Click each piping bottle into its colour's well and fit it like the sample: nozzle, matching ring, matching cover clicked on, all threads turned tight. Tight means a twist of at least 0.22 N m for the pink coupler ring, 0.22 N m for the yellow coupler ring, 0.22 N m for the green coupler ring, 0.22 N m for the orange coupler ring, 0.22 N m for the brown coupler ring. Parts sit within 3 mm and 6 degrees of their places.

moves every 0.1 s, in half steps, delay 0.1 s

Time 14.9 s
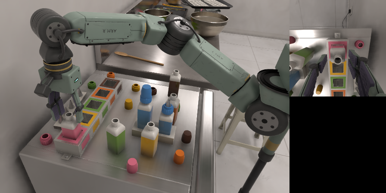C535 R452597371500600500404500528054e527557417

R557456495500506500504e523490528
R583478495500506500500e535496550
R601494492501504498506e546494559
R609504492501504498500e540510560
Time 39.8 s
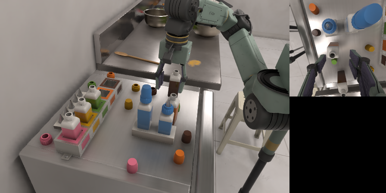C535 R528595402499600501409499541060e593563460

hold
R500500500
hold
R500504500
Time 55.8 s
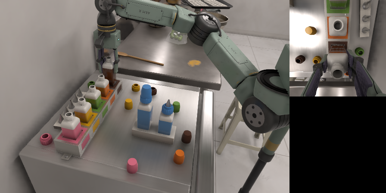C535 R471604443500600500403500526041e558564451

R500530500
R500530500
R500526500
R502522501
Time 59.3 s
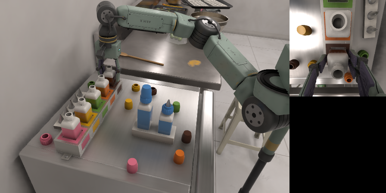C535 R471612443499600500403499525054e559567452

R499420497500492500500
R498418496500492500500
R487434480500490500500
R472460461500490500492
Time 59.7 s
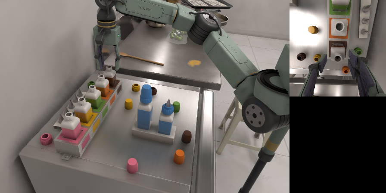C535 R470595442500600500402500520054e556560447

R454482438500490500500
R444498423500490500485
R439508413500490500500
R439512413500492500489
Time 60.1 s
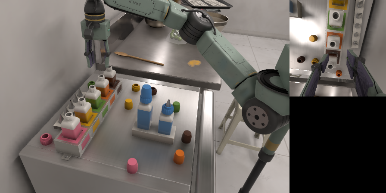C535 R460592428500600500401500512039e543559438

R439514413502492501500
R440516415502490501493
R441516416499488502500
R444520423499490502500
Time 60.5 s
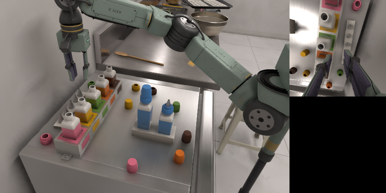C535 R446595409501600500400501505029e529562424

R455532437502490501500
R461544445502490501500
R471558459499490502500
R481566474499490502500
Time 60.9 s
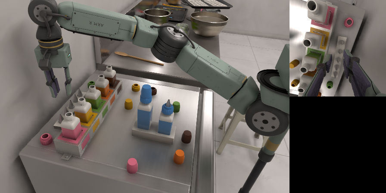C535 R437602396501600500400501497029e521567414

R490560489500492500500
R496544495500494500500
R501524498
hold
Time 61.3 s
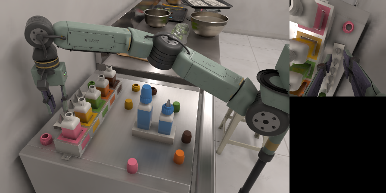C535 R435614393501600500400501491029e520571416

R500500500499500502500
hold
hold
R500520500
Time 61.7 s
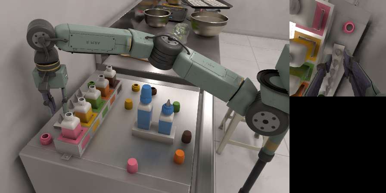C535 R435615393500600500400500491029e520572417

R500540500
R499544502
R500534500
R500520500
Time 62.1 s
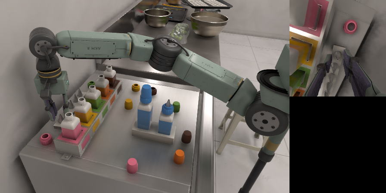C535 R435622393500600500400500491029e520575419

R500512500
R500506500
hold
hold
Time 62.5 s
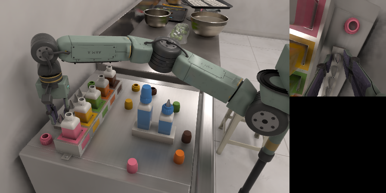C535 R435624393500600500400500491029e520576420

R500500500500500500483
hold
hold
hold
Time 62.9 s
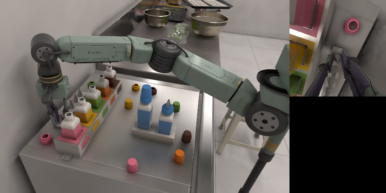C535 R435624393500600500400500491016e520576420

hold
hold
R500500500500500500497
R500500500500500500497
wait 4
R500476500500496500500
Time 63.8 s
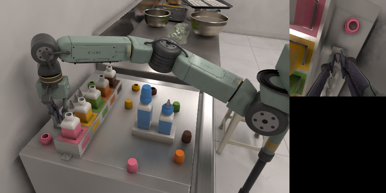C535 R435624393500600500400500491015e520576420

R503446499500492500500
R506422494500490500500
R510412487500488500500
R515414476500486500500
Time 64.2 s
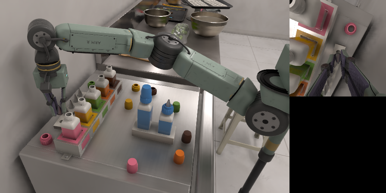C535 R436609392500600500401500484015e521569416

R524420465501486498500
R534430453501488498500
R543438442500488500500
R549448436500486500500
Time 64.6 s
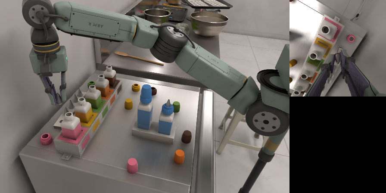C535 R443593382500600500403500474015e523561413

R544460440500488500500
R534478453498490499500
R525494468498492499500
R511500486
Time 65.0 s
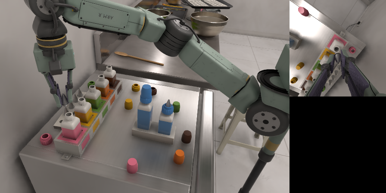C535 R451588372500600500406500467015e525557413

R503500495
hold
hold
R502518501
R503534499
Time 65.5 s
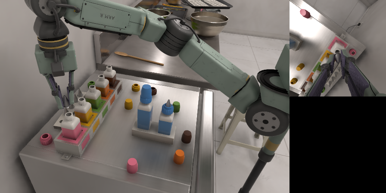C535 R451588371500600500406500466015e525558414

R502534501
R500528500
R500520500
R500516500
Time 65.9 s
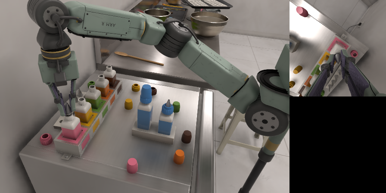C535 R452595371500600500406500466015e525561417

R500508500500498500500
hold
hold
R500502500500500500512
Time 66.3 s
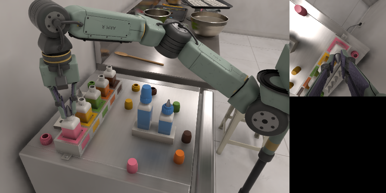C535 R452596371500600500406500466015e525561417

hold
hold
hold
hold
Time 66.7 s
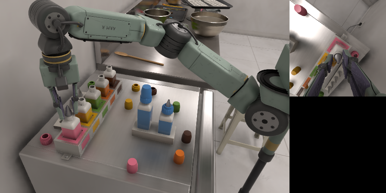C535 R452597371500600500406500466027e525561417

hold
R500472500500498500500
R498444499500494500500
R491436499500490500500
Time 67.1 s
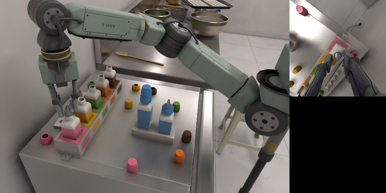C535 R451591371500600500407500464027e525559415

R479446503500490500508
R461478506501490498500
R445510506503490499514
R433546505502490501500
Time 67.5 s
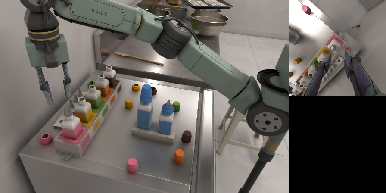C535 R444585372501600500410501457042e520558404

R435562507499490502500
R456546506
R485518502502498501500
hold
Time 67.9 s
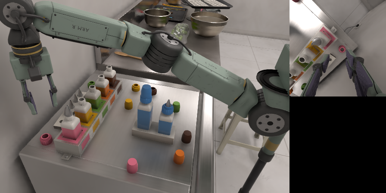C535 R434594373501600499412500452042e516563397

hold
hold
Re506486499
Re509476496
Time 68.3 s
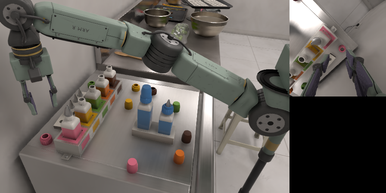C535 R434594373500600500412500452042e516562397

R500498500e510474495
Re510476492
Re511478490
Re509478489
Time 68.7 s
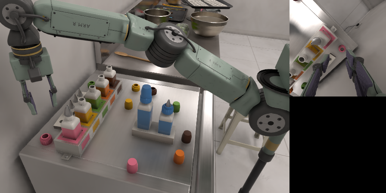C535 R435594373500600500412500452042e518557395

Re510478487
hold
Re503492495
hold
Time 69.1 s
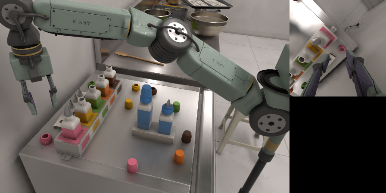C535 R434594373500600500412500452042e520554393

hold
hold
hold
R480542502500494500507
R464584506500490500500e473554502
